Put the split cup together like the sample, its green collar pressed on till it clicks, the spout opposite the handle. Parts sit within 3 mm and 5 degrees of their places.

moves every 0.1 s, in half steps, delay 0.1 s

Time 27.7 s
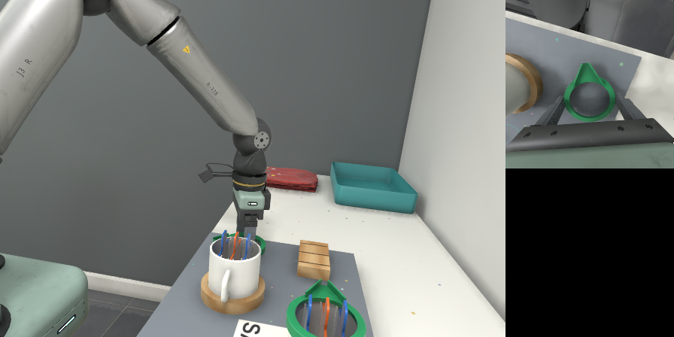C515 R505579413500600500487500599091e441468376

R497402480500546500500
R496404470500558500500
R496422462500562500500
R497444454500564502500
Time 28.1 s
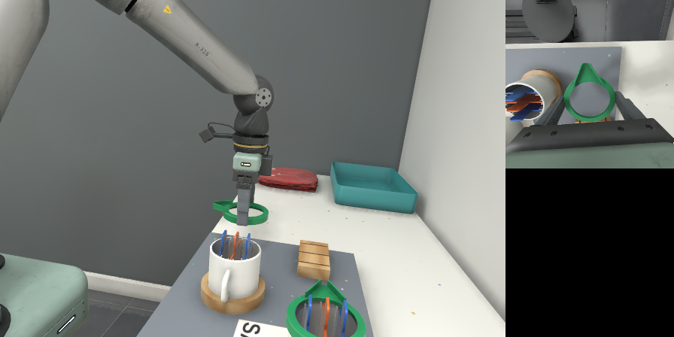C515 R505560408501600500523499597091e432462369

R497472450500564502500
R495492448498564500500
R495498448498562500500
R495500448500562500500
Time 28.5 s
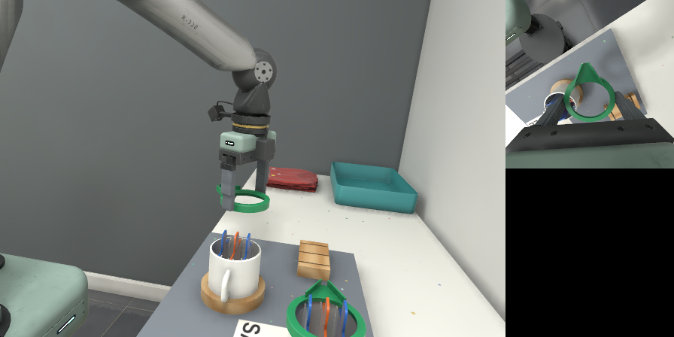C515 R504555397500600500566500575091e427460363

R495502446500564500500
R495500448500564500500
R495500452500562500500
R495500456500562500500
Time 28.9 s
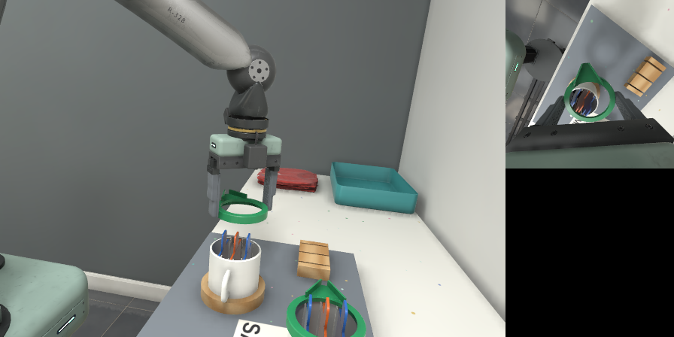C515 R503555385500600500594500534091e424458359

R498502464498562500500e490498497
R496508472498558500500
R497522484500542500500
R500532492500524500500
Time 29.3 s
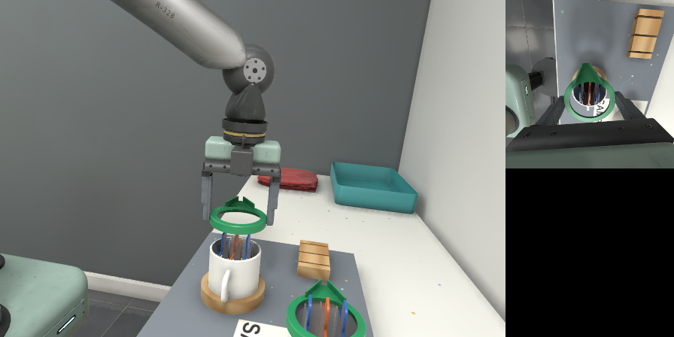C515 R502557378500600500599500487091e423458358

R500532498
R500522500
hold
R500502500
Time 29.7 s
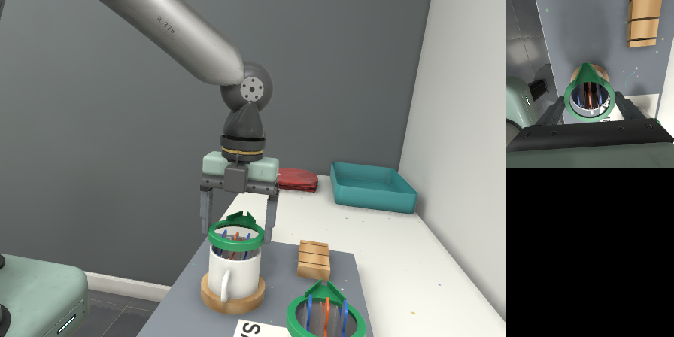C515 R502562377500600500599500483091e425459360

hold
hold
R500510500500502500500
R500520500
R502524500
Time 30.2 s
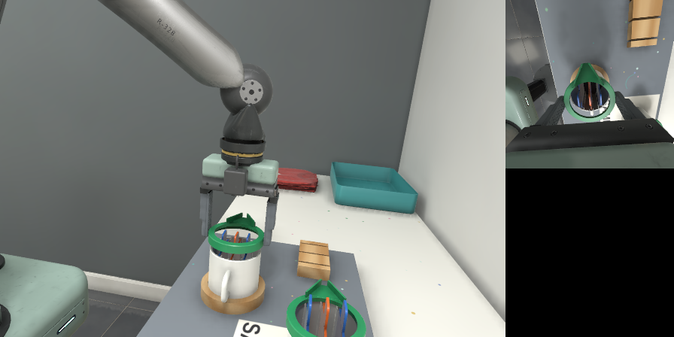C515 R502564377500600500598500482091e426459361

R500524500
R500524502
R500520500
R500518500
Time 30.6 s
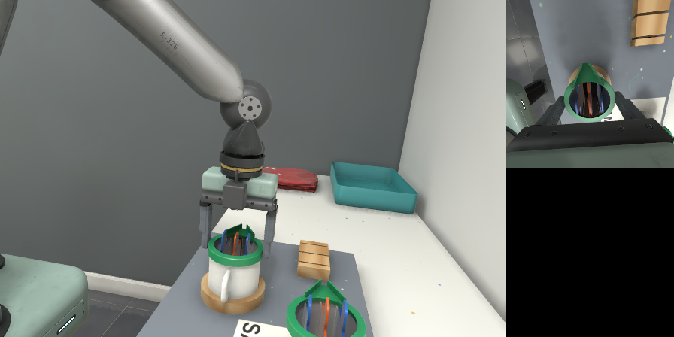C515 R502568377500600500598500482091e428460363

R500518500500500500500
R500514500
R500508500
R500500500
R500492500
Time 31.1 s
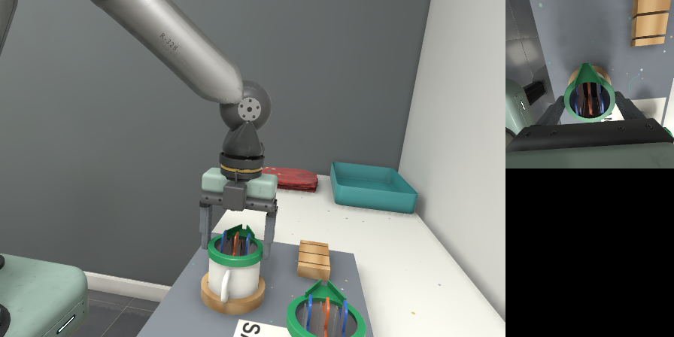C515 R502568377500600500598500482091e428460363

hold
hold
R500498500
hold
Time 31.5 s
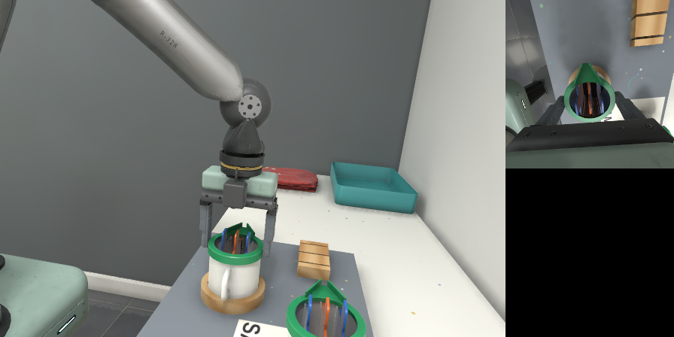C515 R502567377500600500598500482091e427459362

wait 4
R500502500
R500506500
hold
R500502500500500500516
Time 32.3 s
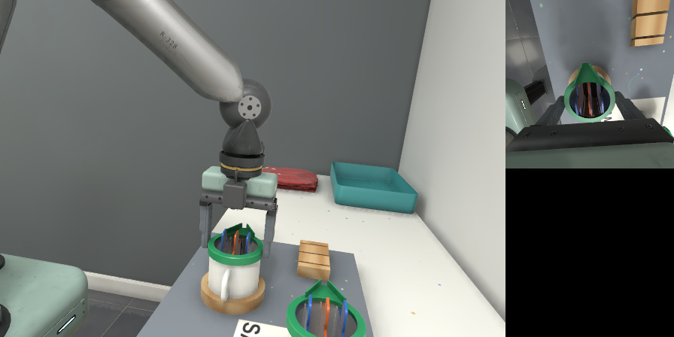C515 R502568377500600500598500482091e428460363

hold
hold
hold
R500498500
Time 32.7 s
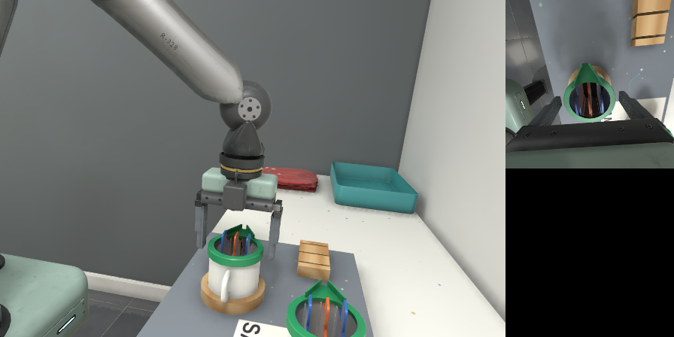C515 R502568377500600500598500482107e428460363

R500488500
R500474500
R500450500
R500430500500500500504
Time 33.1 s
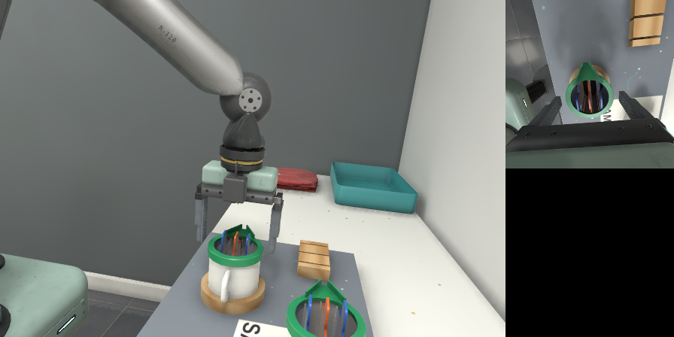C515 R502562378500600500598500482107e425459360

R500424500
R500428500
R500444500
R500466500
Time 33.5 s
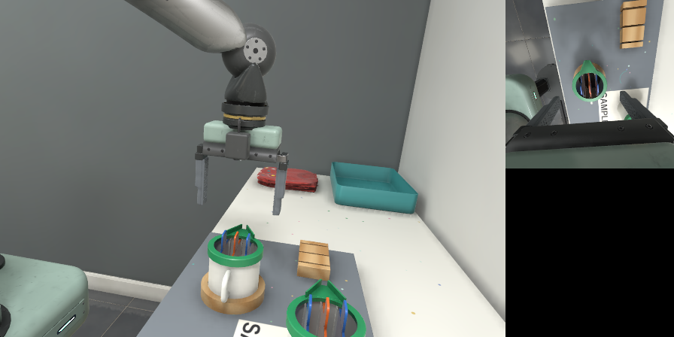C515 R502546377500600500598500482110e420457355

R502484500
hold
hold
hold
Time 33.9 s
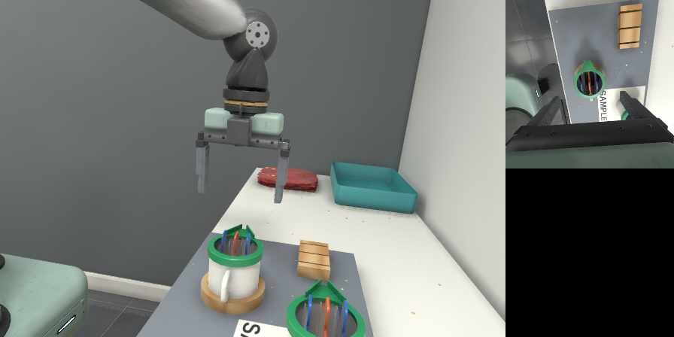C515 R502544377500600500598500482110e419457354

hold
hold
hold
hold
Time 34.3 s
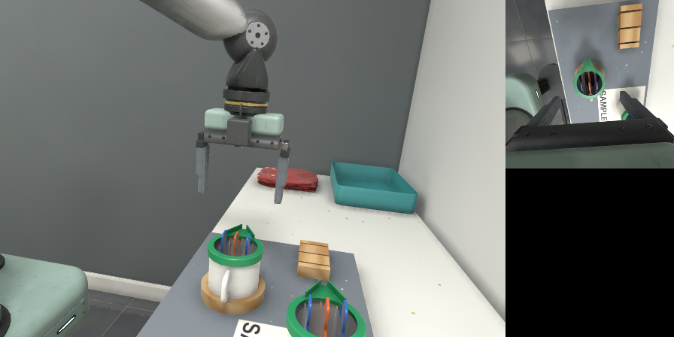C515 R502544377500600500598500482110e419457354

hold
hold
hold
hold
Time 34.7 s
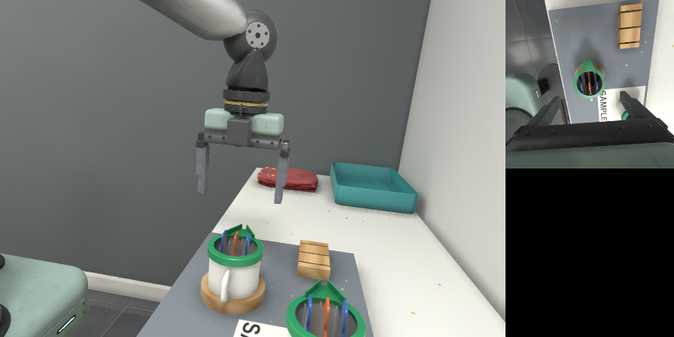C515 R502544377500600500598500482110e419457354

done
